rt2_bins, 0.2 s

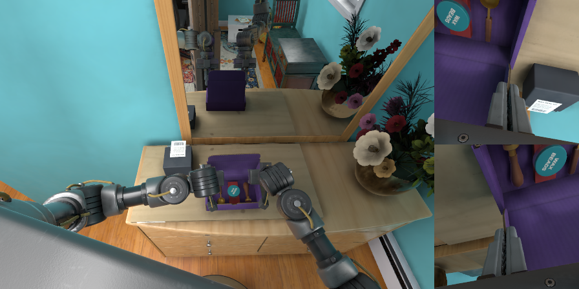R 547 -18 895, 53 16 -83, -30 95 0, 2. L 486 166 894, 53 17 -83, -30 95 0, 3. Base. Head 16 52. Camera 122 23 1583, 59 17 -79, 28 -96 0

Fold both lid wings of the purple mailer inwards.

0 120 125 122 134 112 127 250 121 126 123 131 116 128 249 128 128 128 128 128
